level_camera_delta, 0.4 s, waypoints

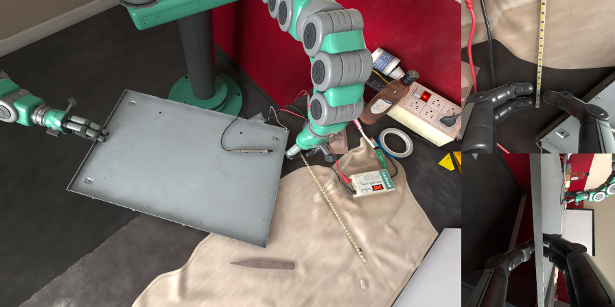R -382 628 327, 91 34 -23, 33 -94 -7, 0, tips 0 -10 145, 12 6 146, -12 6 146. L 233 633 276, 1 100 -3, -92 -1 -39, 14, tips 0 16 130, 12 -15 131, -12 -15 131. Camera 1395, 2 92 40, 100 -2 0

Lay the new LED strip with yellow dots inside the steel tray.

R498500500500498500500t500515492i500492497m500487494 L500503500500500500497t500497500i500502500m500503500
